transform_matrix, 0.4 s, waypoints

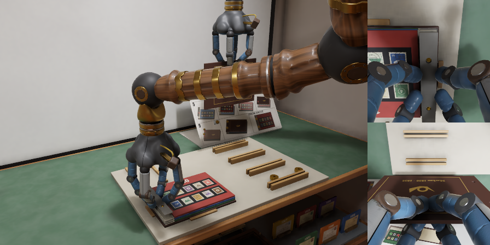R 740 -187 323, 1 0 -100, 71 70 1, 5, tips 0 -12 177, 11 -1 177, -2 13 177, -13 1 177. L 532 203 53, 0 0 -100, -70 71 0, 32, tips 0 25 178, 25 0 178, 0 -26 178, -25 1 178. Base. Camera -116 474 506, 82 -45 -34, -49 -87 -2
right matrix: -0.702 0.712 0.007 0.740 0.712 0.702 0.001 -0.187 -0.004 0.006 -1.000 0.323; gripper: 0.005; thumb: 0.000 -0.012 0.177; index: 0.011 -0.001 0.177; middle: -0.002 0.013 0.177; ring: -0.013 0.001 0.177
left matrix: -0.709 -0.705 -0.004 0.532 -0.705 0.710 0.000 0.203 0.003 0.003 -1.000 0.053; gripper: 0.032; thumb: 0.000 0.025 0.178; index: 0.025 0.000 0.178; middle: 0.000 -0.026 0.178; ring: -0.025 0.001 0.178
base: 0.000 0.000 0.000

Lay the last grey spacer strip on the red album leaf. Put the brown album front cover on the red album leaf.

right matrix: -0.700 0.714 0.000 0.739 0.714 0.700 0.004 -0.187 0.003 0.002 -1.000 0.324; gripper: 0.000; thumb: -0.002 0.015 0.157; index: -0.025 0.011 0.147; middle: 0.008 -0.025 0.145; ring: 0.026 -0.014 0.144
left matrix: -0.709 -0.705 -0.002 0.533 -0.705 0.709 -0.003 0.203 0.004 -0.001 -1.000 0.051; gripper: 0.018; thumb: 0.000 0.026 0.178; index: 0.024 0.000 0.178; middle: 0.000 -0.025 0.178; ring: -0.024 0.001 0.178
